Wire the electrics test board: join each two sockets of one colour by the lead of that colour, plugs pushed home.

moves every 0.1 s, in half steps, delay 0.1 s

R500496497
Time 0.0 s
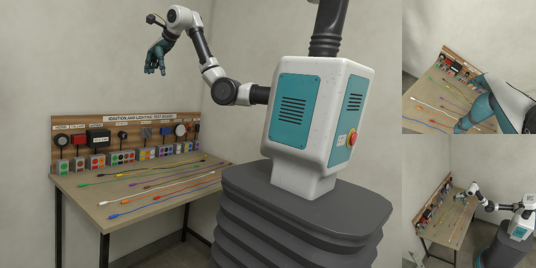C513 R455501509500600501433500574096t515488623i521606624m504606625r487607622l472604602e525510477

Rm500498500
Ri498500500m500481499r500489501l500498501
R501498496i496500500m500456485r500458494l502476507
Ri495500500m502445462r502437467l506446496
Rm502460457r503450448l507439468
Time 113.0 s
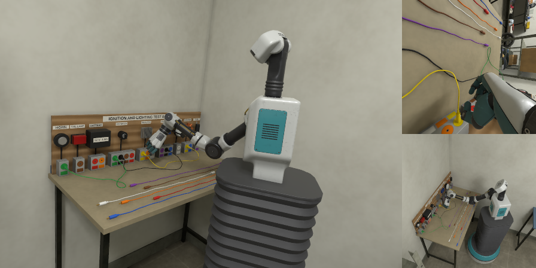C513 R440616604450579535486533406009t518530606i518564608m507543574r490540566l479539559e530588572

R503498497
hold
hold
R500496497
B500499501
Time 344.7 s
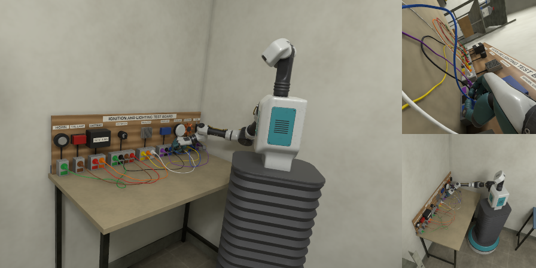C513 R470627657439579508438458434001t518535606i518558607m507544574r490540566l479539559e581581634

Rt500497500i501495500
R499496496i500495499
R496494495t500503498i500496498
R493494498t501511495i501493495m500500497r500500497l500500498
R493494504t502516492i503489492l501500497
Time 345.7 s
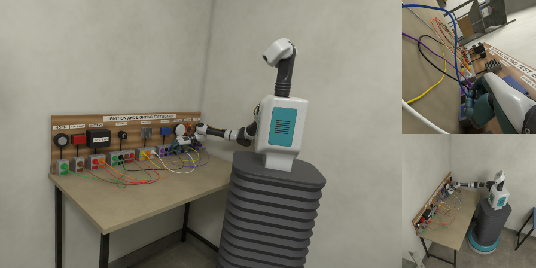C513 R468627657439579507438458434000t519538604i519552606m507544568r490540561l479540555e578582633

R481492518
Rm500500497r500501497l500501498
hold
hold
R495494504t500513494i503488493r500501500
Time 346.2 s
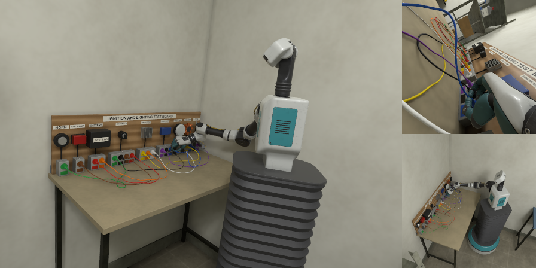C513 R468627658439579507438458434000t520538604i519552606m507544564r490541557l478541552e576582633

R506496492t498505498i501496497m500500502r500500503l500500502
R507498489t497496503i499507500m500500505r500499504l501498506
R504498492t498491502i498512500m499500509r500499508l500499504
Rt499490503i498512501
Rt499493501i499507501m500500505l500500502
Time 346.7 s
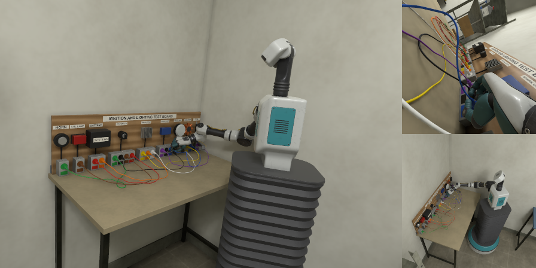C513 R468627657439579508438458434008t518531606i518563607m506543572r490540565l478540557e580582633

Rt500498500i500501500m500500502
Rt500501499i500499500
Rl501500501
R506492495499496498500
R515484487495488494500
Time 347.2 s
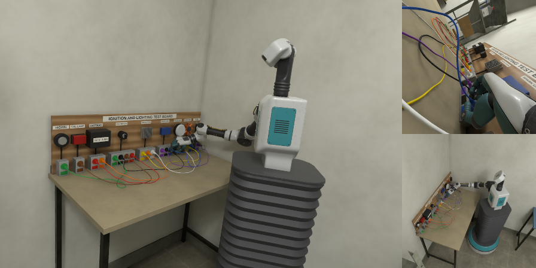C513 R469627656439579507438458433010t517529606i517565608m506543574r490540566l479539559e580581634

R514474473495484488500l500500501
R503464453499488483500
R493464435502496480500
R491470424507504484500
R493478420511510491500t499489501i499512500
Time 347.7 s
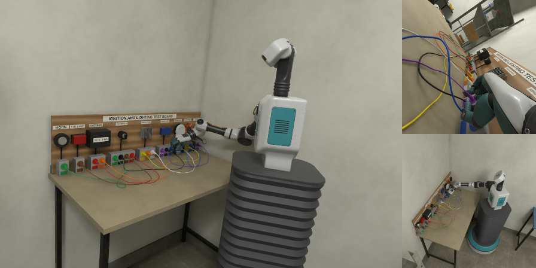C513 R470620644450587503438466429009t517530606i517565608m506543574r490540566l479539560e581582633

R500480419512514498500t498483509i498517508
R510480416509516505500t496482509i498515507
R518478409508514509500i498509506
R524476404503510513500t498495502i499504502
R527474402498504517500i500502501
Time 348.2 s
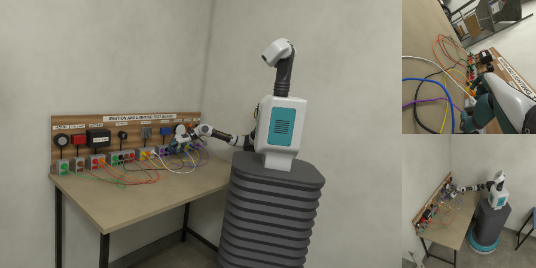C513 R472616623448584515431468435039t513510615i515584616m506543574r490540566l479539560e591592624

R527478407494496518500t501500500
R523482421490490513500
R515488446492490509500
hold
R501498492
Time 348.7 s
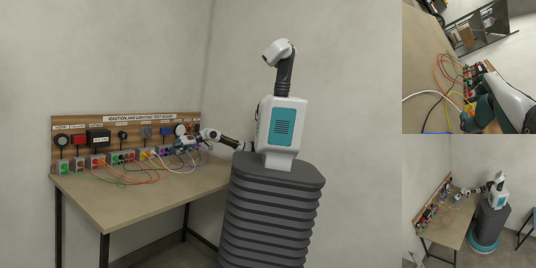C513 R477612606438578508438458434039t515510615i515584616m506543574r490540566l479539560e598597617

hold
hold
hold
hold
R499498498
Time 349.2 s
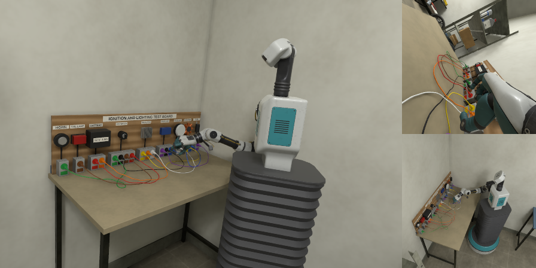C513 R477612606439578508438458434039t515510615i515584616m506543574r490540566l479539560e598597617

hold
R499498498
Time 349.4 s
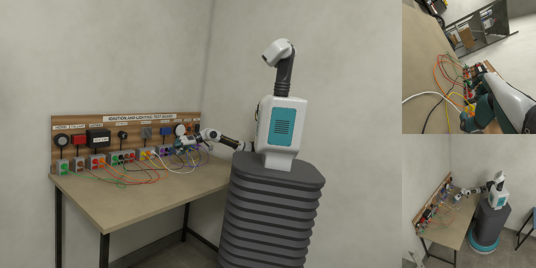C513 R476612606439579508438458434039t515510615i515584616m506543574r490540566l479539560e598597617

hold
hold
hold
hold
hold
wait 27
done
